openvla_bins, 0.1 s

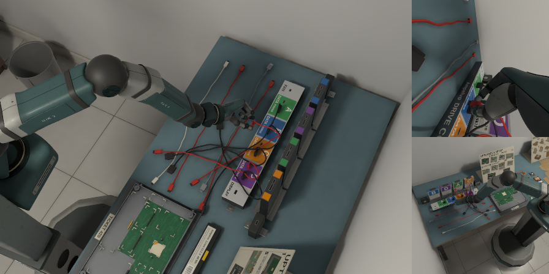R 147 -44 1530, 68 56 48, 50 -83 26, 2, tips 12 35 125, 16 58 126, 6 45 62. Base. Camera 1431, -7 -44 -89

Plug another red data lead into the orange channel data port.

128 128 128 128 128 128 0 128 128 128 128 128 128 128 128 128 118 128 128
